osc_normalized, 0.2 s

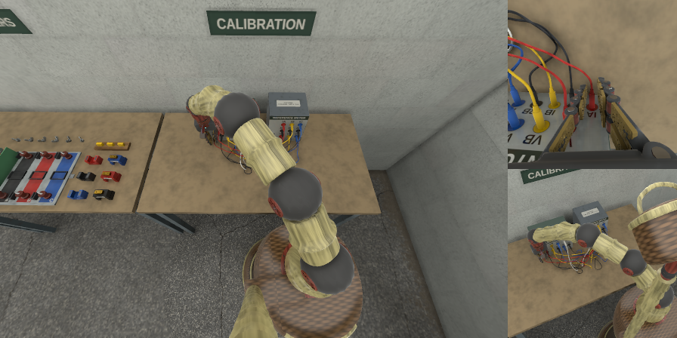R 696 348 66, 8 -7 -99, 5 100 -7, 19. Base. Camera 44 191 925, 46 -5 -88, -10 -100 0

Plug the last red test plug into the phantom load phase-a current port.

[-0.006, 0.004, 0.092, 0.000, 0.000, 0.000, 0.71, 0.000, 0.000, 0.000]
